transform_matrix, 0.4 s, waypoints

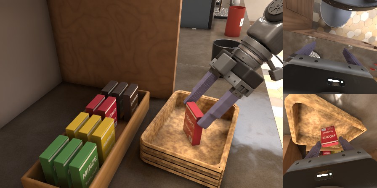R 105 -645 84, 30 -53 -79, 87 50 0, 74. L 389 -30 228, 0 0 -100, 0 100 0, 110. Camera 563 -631 398, -81 -27 -52, -31 95 0
right matrix: -0.394 0.867 0.304 0.105 0.685 0.498 -0.532 -0.645 -0.613 -0.002 -0.790 0.084; gripper: 0.074
left matrix: -1.000 0.000 -0.001 0.389 0.000 1.000 0.002 -0.030 0.001 0.002 -1.000 0.228; gripper: 0.110

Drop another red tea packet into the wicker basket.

right matrix: -0.394 0.867 0.304 0.099 0.685 0.498 -0.532 -0.636 -0.613 -0.002 -0.790 0.100
left matrix: -1.000 0.000 0.000 0.390 0.000 1.000 0.001 -0.030 0.000 0.001 -1.000 0.228
